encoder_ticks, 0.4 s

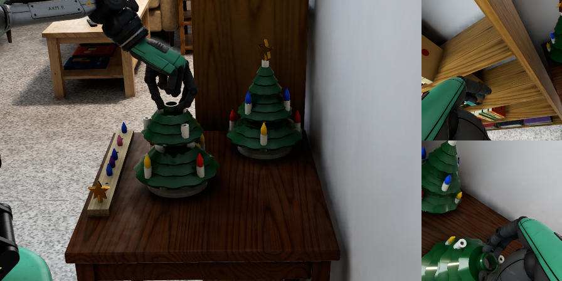R joints 60 93 -54 115 59 -64 60, 486 -457 176, 1 0 -100, 87 -49 1, 24, tips 15 26 124, 25 64 126, 6 66 124, -10 43 56, -22 42 51. L joints 110 11 -79 96 65 -98 80, 490 -85 323, 0 0 -100, -100 0 0, 96, tips 15 12 123, 21 -106 124, 4 -106 125, -13 -107 122, -28 -104 102. Torso joints 222. Camera 170 -1526 605, 31 85 -42, 93 -36 -3
2727,3109,1429,3352,2717,1321,2729,24,15,26,124,25,64,126,6,66,124,-10,43,56,-22,42,51,3294,2173,1152,3135,2786,936,2962,96,15,12,123,21,-106,124,4,-106,125,-13,-107,122,-28,-104,102,222

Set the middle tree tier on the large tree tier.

2722,3096,1427,3351,2686,1303,2774,9,20,50,117,22,48,121,6,59,121,-10,43,55,-21,42,51,3294,2174,1152,3136,2786,936,2962,96,15,12,123,21,-106,124,4,-106,125,-13,-107,122,-28,-104,102,222
